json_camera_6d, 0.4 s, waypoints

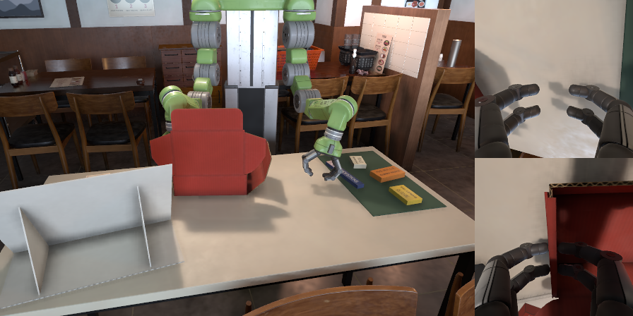R -215 46 1206, 0 96 28, 100 0 1, 11, tips 19 -13 130, 18 14 129, -18 13 130, -18 -14 130. L 283 68 1205, -28 92 28, 96 29 1, 40, tips 19 28 131, 18 -28 130, -18 -28 131, -18 28 131. Base. Camera 622, -1 -90 -44
{"right": {"position": [-0.215, 0.046, 1.206], "rotation": [-0.013, -0.280, 0.960, 1.000, -0.005, 0.012], "gripper": 0.011, "thumb": [0.019, -0.013, 0.130], "index": [0.018, 0.014, 0.129], "middle": [-0.018, 0.013, 0.130], "ring": [-0.018, -0.014, 0.130]}, "left": {"position": [0.283, 0.068, 1.205], "rotation": [0.070, -0.276, 0.959, 0.958, 0.287, 0.012], "gripper": 0.040, "thumb": [0.019, 0.028, 0.131], "index": [0.018, -0.028, 0.130], "middle": [-0.018, -0.028, 0.131], "ring": [-0.018, 0.028, 0.131]}, "base": [0.000, 0.000, 0.000]}

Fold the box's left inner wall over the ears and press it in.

{"right": {"position": [-0.216, 0.048, 1.207], "rotation": [-0.013, -0.280, 0.960, 1.000, -0.005, 0.012], "gripper": 0.000, "thumb": [0.019, 0.001, 0.121], "index": [0.018, -0.009, 0.117], "middle": [-0.018, -0.009, 0.116], "ring": [-0.018, 0.008, 0.116]}, "left": {"position": [0.282, 0.068, 1.205], "rotation": [0.070, -0.276, 0.959, 0.958, 0.287, 0.012], "gripper": 0.040, "thumb": [0.019, 0.028, 0.131], "index": [0.018, -0.028, 0.131], "middle": [-0.018, -0.028, 0.130], "ring": [-0.018, 0.028, 0.131]}, "base": [0.000, 0.000, 0.000]}
